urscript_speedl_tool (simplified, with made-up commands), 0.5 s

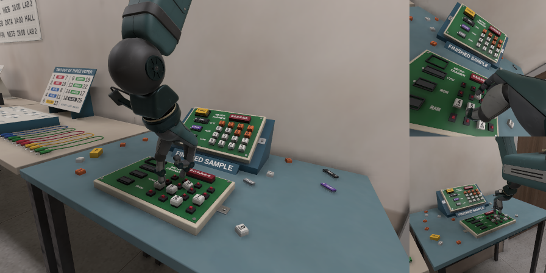R -59 208 393, -17 99 2, 72 11 69, 22, tips 15 22 125, 14 75 126, 7 44 74. Base. Camera 272, 2 29 96, 100 -5 0

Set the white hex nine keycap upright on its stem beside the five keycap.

speedl(in_tool([-0.008, 0.005, 0.047, 0.00, 0.00, 0.00]), a=5)
rq_move(199)
set_thumb([0.000, 0.000, 0.000])
set_index([0.000, 0.000, 0.000])
set_middle([0.000, 0.000, 0.000])
set_base([0.000, 0.000, 0.000])
